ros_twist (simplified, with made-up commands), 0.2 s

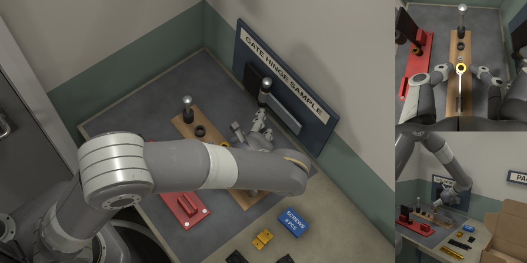R 511 -9 111, 2 67 -74, 100 -3 1, 35, tips 0 -30 176, 30 125 157, 0 28 179, -30 122 160. Camera 157 -364 1227, 26 35 -90, 79 -61 -1

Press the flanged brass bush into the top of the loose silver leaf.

twist: {linear: {x: -0.004, y: 0.006, z: 0.035}, angular: {x: -0.70, y: 0.02, z: 0.03}}
gripper: {position: 0.034}
thumb: {thumb_x: 0.000, thumb_y: 0.000, thumb_z: 0.000}
index: {index_x: 0.000, index_y: 0.000, index_z: 0.000}
middle: {middle_x: 0.000, middle_y: 0.000, middle_z: 0.000}
ring: {ring_x: 0.000, ring_y: 0.007, ring_z: -0.002}
